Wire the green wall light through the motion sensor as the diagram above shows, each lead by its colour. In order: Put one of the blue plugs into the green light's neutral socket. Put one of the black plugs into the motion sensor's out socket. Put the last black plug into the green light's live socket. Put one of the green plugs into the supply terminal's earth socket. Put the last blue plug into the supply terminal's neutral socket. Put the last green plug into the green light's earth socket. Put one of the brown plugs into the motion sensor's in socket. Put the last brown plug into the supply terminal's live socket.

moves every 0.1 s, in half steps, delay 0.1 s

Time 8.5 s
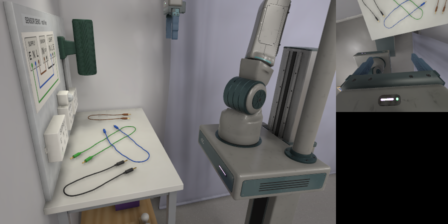C520 R504507467500600501483499598110e591461457

hold
B499500498
B498500492
B496500483
B494500473
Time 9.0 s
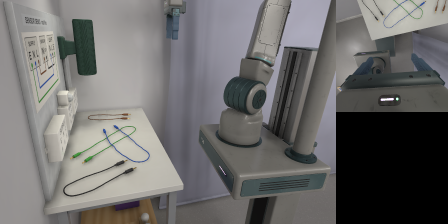C520 R505507467500600501484499599110e591461457

B492500464
R501500501 B490500457
B488501449
B486501442
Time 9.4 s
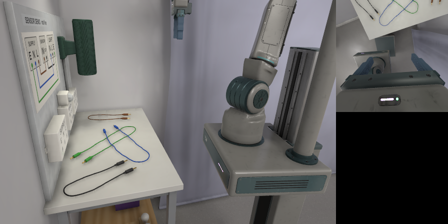C520 R512508476500600501494499600110e596461456

B485501436
B483501431
B482501425
R501500501 B481501419
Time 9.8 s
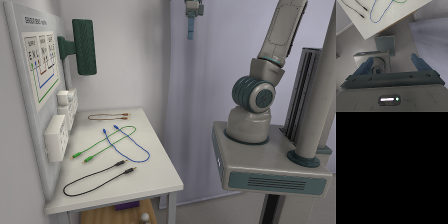C520 R526508489500600501511499599110e605461455

B480502415
B479502412
B478502410
B479502410
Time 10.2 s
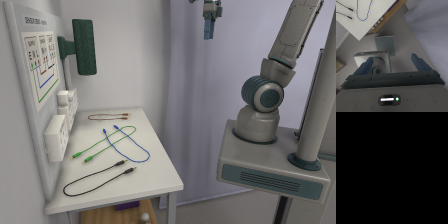C520 R545508500500600501532499595110e616461450

B478502409
B479502410
B478502411
B479502413
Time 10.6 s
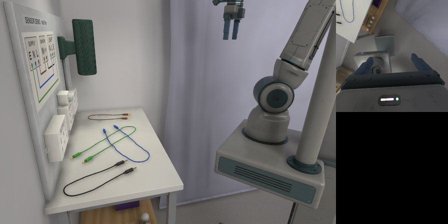C520 R570508508501600500554499584110e627461442

B480502416
B481502420
B482502425
B483502431
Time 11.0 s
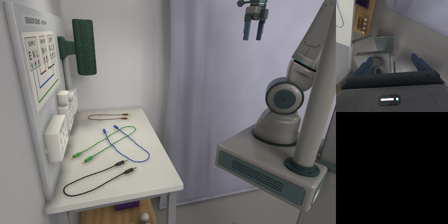C520 R598508510501600500574499567110e635461432

B485502437
B486501444
B488501450
B490501458
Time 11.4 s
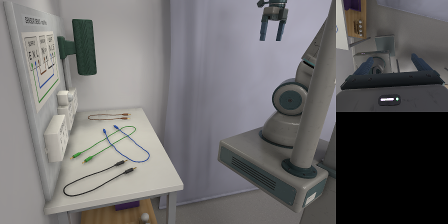C520 R616508507501600500585499553110e639461423

R497500500 B492501465
B494501474
B496501482
B498501490
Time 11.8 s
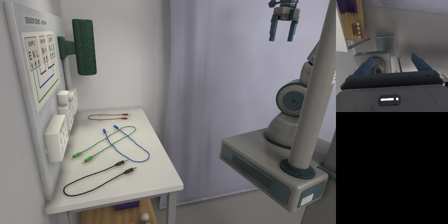C520 R625508504501600500589499545110e641461418

B504501491
B516501483
B531500466
B545498446
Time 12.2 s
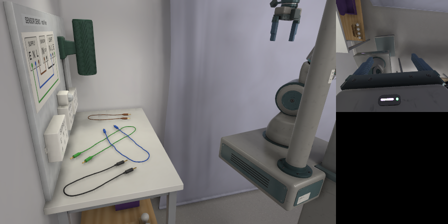C520 R626507506501600501590499543110e640461419

B556497431
R501500501 B563496426
B566495424
R501500501 B565495424
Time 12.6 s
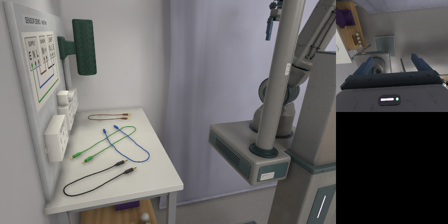C520 R632508525501600500596499528110e632461435

B560495431
B551496443
B539497456
B524498474
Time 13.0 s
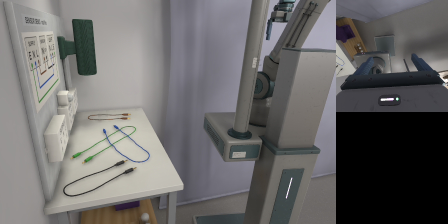C520 R641508543501600500599499510110e625461455

hold
R498498496 B502498505
B501498514
B504499521
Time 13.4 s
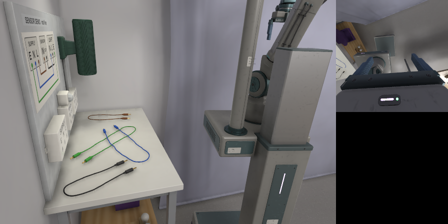C520 R643507545501600500600499507110e624461460

B506499527
B508499534
B509499540
R499500501 B511499547
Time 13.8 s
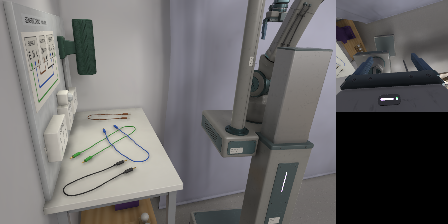C520 R637507551501600500599499515110e625461464

B512499554
B514499561
B514499567
B516500572
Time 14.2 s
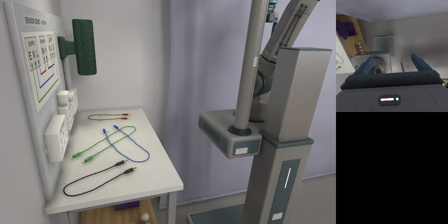C520 R624507559501600500596499529110e625461471

R499500501 B517500579
B518500584
B519500588
B519501592
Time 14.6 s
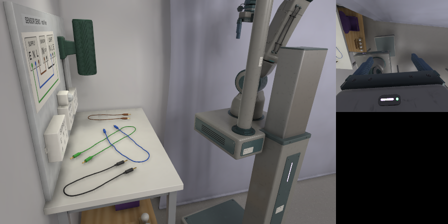C520 R605507568501600500588499547110e623461481

B520501596
B521501599
R499500499 B522501599
B522501601
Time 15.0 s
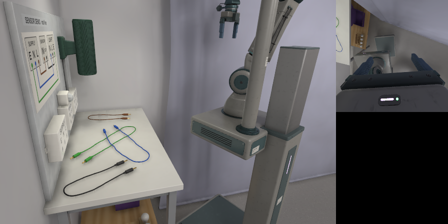C520 R583507572501600500576499565110e618461492

B522502604
B522502603
B522502602
B522502599
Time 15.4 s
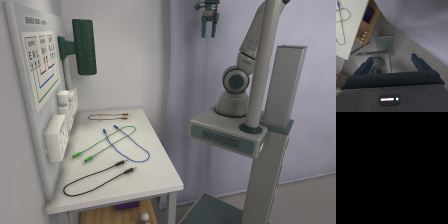C520 R553507570501600500555499584110e611461502

B521502598
B521502596
B520502592
B519502587
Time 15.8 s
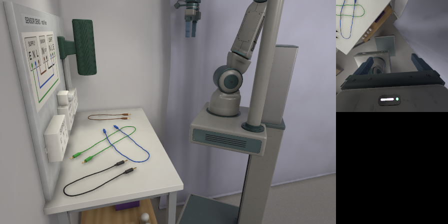C520 R528507562500600501532499595110e601461511

R500500500 B518502583
B517502578
B517501572
B515501566
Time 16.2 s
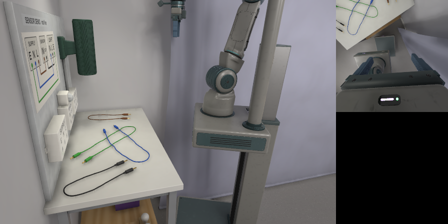C520 R509507550500600501511499599110e591461516

R501500501 B514501560
B512501554
B511501547
B509501539
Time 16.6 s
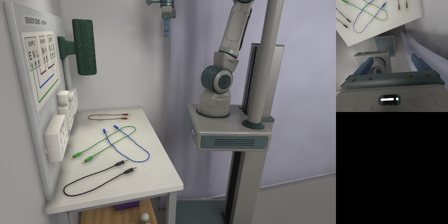C520 R498507540500600501497499600110e583461518

B507501532
B506501524
B504501517
R501500501 B503501510
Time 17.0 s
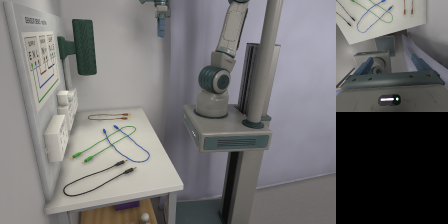C520 R492507532500600501487499599110e578461518

hold
hold
hold
B500500500
R500504500
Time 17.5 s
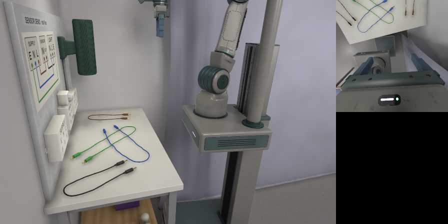C520 R490507531500600501485499599110e577461518

R500512500e500512500
R500524500e500526500
R500534500e500538500
R500544500e500542500
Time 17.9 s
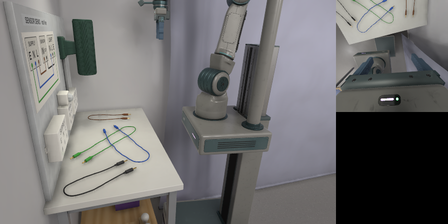C520 R490511531500600501485499599110e577463518

R500554500e500544500
R500554500e500546500
R500550500e500546500
R500544500e500546500
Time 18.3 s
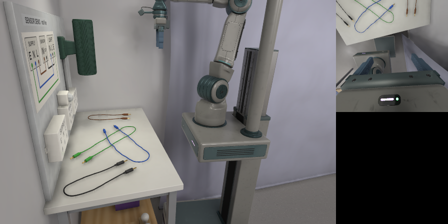C520 R490521531500600501485499599110e577472518

R500544500e500546500
R500544500e500546500
R500548500e500546500
R500544500e500546500
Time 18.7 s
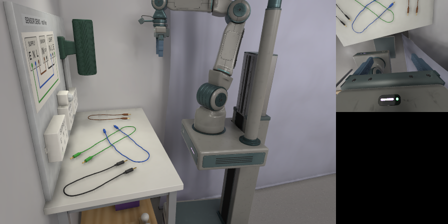C520 R490530531500600501485499599110e577481518

R500544500e500546500
R500546500e500546500
R500544500e500546500
R500544500e500546500
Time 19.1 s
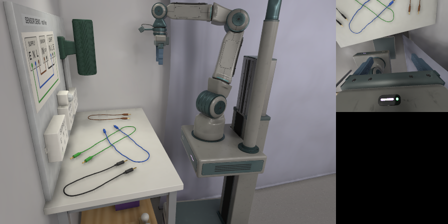C520 R490538531500600501485499599110e577490518

R500544500e500546500
R500548500e500546500
R500548500e500546500
R500546500e500546500
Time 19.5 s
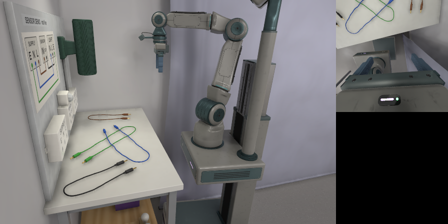C520 R490549531500600501485499599110e577500518

R500544500e500546500
R500544500e500546500
R500542500e500546500
R500536500e497546500
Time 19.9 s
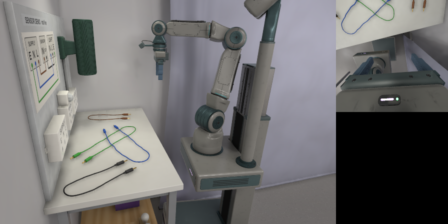C520 R491558531500600501485499599110e577509518

R500526500e497538500
R500514500e497522500
R500506500
hold
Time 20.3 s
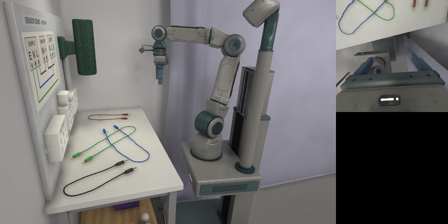C520 R491562531500600501485499599110e577516518

hold
hold
R484512496499508504496
R469524492499516510487
R449538487499526516500
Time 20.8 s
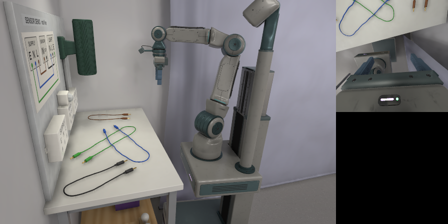C520 R489564530498600500488500599097e577516518

R435548482500536520487
R417560476500544520500
R405570472503550520488
R398574474505554518500
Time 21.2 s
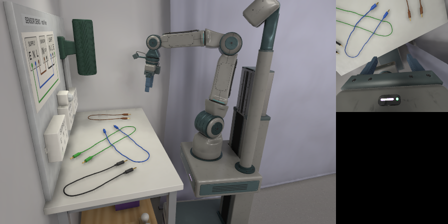C520 R475574526486599503514499599073e572514514

R399574473505554518489
R402570472508554521500
R406564474513550524490
R413558475518548528500
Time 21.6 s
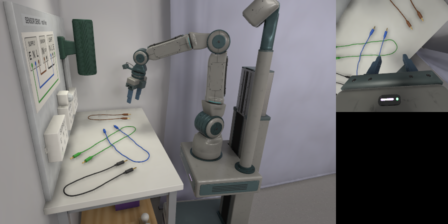C520 R455589521477596514549499587051e556511504

R417554476522544529491
R425550478526540531500
R427550478529538530492
R430550475532538530500e411522426
